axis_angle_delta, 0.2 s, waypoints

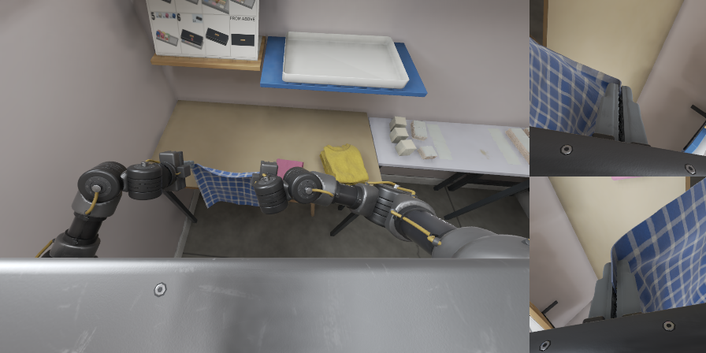R 467 1 1033, 72 8 -69, -70 12 -71, 2. L 489 254 1051, 70 -16 -70, 71 0 71, 2. Base. Head 0 60. Camera 111 0 1621, 50 0 -86, 0 -100 0

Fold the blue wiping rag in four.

right position: 0.4 0.0 -0.2; rotation: -0.24 0.95 0.18 0.2; gripper: 0.0
left position: 0.4 0.0 -0.2; rotation: 0.00 1.00 -0.06 0.2; gripper: 0.5
base: -0.5 0.0 0.0
